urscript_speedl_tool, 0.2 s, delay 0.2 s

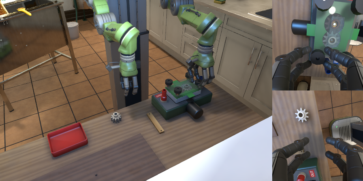R -53 572 744, -3 100 -2, -29 1 96, 35, tips 18 -25 147, 18 26 146, -18 25 146, -18 -25 147. L 260 553 765, 0 100 0, -52 0 86, 26, tips 18 21 146, 18 -21 147, -18 -21 146, -18 21 147. Base. Camera 1548, -2 61 79, 100 3 0

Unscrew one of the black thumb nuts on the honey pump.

speedl(in_tool([0.000, 0.003, 0.000, 0.00, -0.02, 0.00]), a=5) # right
rq_move(184) # right
set_thumb([0.000, 0.000, 0.000]) # right
set_index([0.000, 0.000, 0.000]) # right
set_middle([0.000, 0.000, 0.000]) # right
set_ring([0.000, 0.000, 0.000]) # right
speedl(in_tool([0.000, -0.001, 0.003, -0.01, 0.00, 2.04]), a=5) # left
rq_move(201) # left
set_thumb([0.000, 0.000, 0.000]) # left
set_index([0.000, 0.000, 0.000]) # left
set_middle([0.000, 0.000, 0.000]) # left
set_ring([0.000, 0.000, 0.000]) # left
set_base([0.000, 0.000, 0.00])
